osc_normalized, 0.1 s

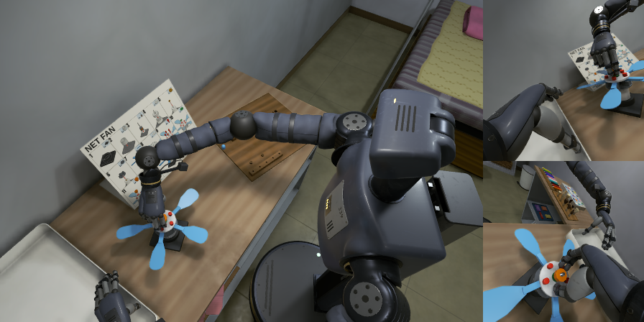R 622 -23 153, -1 1 -100, -19 98 1, 35, tips 14 22 124, 24 71 125, 6 72 125, -10 40 66, -22 39 59. L 668 213 151, 16 -54 -82, -67 55 -50, 96, tips 15 12 123, 21 -106 124, 4 -106 125, -12 -107 122, -28 -104 102. Base. Camera 358 361 1088, 2 -57 -82, -99 -11 5

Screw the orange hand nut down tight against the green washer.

[-0.004, -0.003, 0.000, 0.000, -0.010, 0.005, 0.45, 0.006, 0.039, 0.000, 0.000, -0.038, 0.000, 0.000, -0.035, -0.001, 0.000, 0.000, 0.000, 0.000, 0.000, 0.000, 0.000, 0.000, 0.000, 0.000, 0.000, 0.000, -1.00, 0.000, 0.000, 0.000, 0.000, 0.000, 0.000, 0.000, 0.000, 0.000, 0.000, 0.000, 0.000, 0.000, 0.000, 0.000, 0.000, 0.000, 0.000]
